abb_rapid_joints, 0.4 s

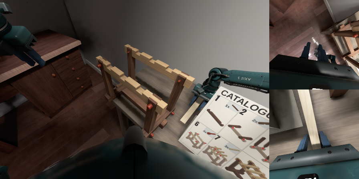R joints 83 52 -115 73 -70 66 -120, 465 -350 819, -18 19 -97, 72 70 0, 39. L joints 101 72 -79 110 91 -97 38, 445 350 1127, 26 0 -97, 0 -100 0, 26. Torso joints 428. Base. Head 0 48. Camera 108 0 1354, 67 0 -74, 0 -100 0
T_ROB_R: MoveAbsJ [82.9,52.2,-114.6,73.3,-70.2,66.5,-120.1], vmax, fine, tool0;
T_ROB_R: g_MoveTo 39.1;
T_ROB_L: MoveAbsJ [101.0,72.1,-79.3,110.1,91.3,-96.6,37.9], vmax, fine, tool0;
T_ROB_L: g_MoveTo 26.3;
Set_torso [428.2];
Set_base [0.0,0.0,0.0];
Set_head [-0.1,47.9];

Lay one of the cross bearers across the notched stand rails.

T_ROB_R: g_MoveTo 2.0;
T_ROB_L: g_MoveTo 26.9;
Set_base [0.1,0.2,0.0];
Set_head [-0.2,47.8];
